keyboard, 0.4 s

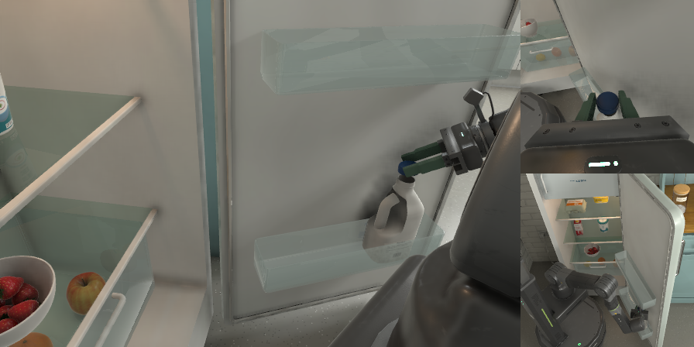R 316 372 632, -81 55 21, 26 0 97, 41. Camera 469, 2 54 84, 100 -3 0

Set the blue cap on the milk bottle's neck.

> f5 x4
